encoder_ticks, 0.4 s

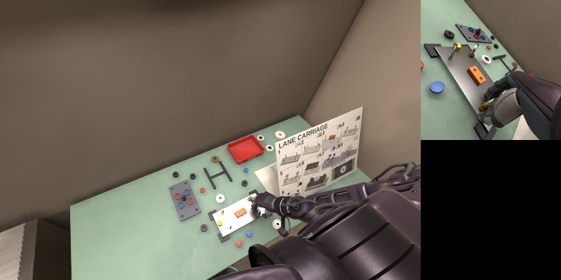R joints -5 73 -65 101 -56 -17 118, 250 -304 32, 0 5 -100, 93 35 2, 26, tips 12 17 105, 20 56 107, 6 55 105, -8 35 51, -18 34 46. Torso joints 863. Base. Camera 118 -37 758, 56 -27 -78, -44 -90 0
1997,2873,1303,3196,1408,1852,3394,26,12,17,105,20,56,107,6,55,105,-8,35,51,-18,34,46,863,0,0,2048

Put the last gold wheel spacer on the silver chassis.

2119,2984,1217,3391,1733,1784,3089,29,13,19,104,19,60,106,5,60,105,-8,33,54,-18,33,50,863,0,0,2048
